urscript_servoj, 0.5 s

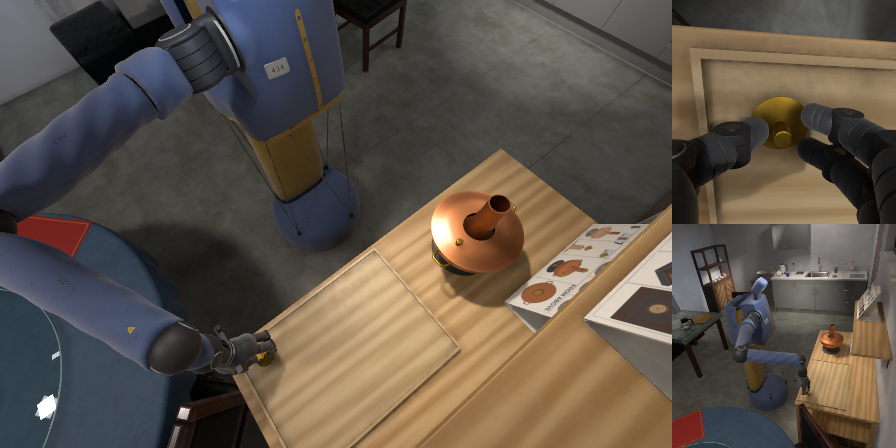R joints 110 72 -125 104 -66 6 31, 673 -566 52, 7 12 -99, 1 99 12, 24, tips 0 -24 176, 15 23 178, -15 23 178. Torso joints 699. Base. Camera 869 -348 978, -37 20 -91, 61 79 -8
servoj([1.9283, 1.2597, -2.1885, 1.8089, -1.1575, 0.1006, 0.5445])
rq_move(215)
set_thumb([0.000, -0.024, 0.176])
set_index([0.015, 0.023, 0.178])
set_middle([-0.015, 0.023, 0.178])
set_torso([0.699])
set_base([0.000, 0.000, 0.0000])

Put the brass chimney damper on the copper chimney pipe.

servoj([1.8753, 1.2648, -2.1428, 1.8029, -1.1557, 0.0845, 0.5364])
rq_move(222)
set_thumb([0.000, -0.020, 0.176])
set_index([0.015, 0.019, 0.178])
set_middle([-0.015, 0.018, 0.178])
set_torso([0.700])
set_base([0.000, 0.000, -0.0001])
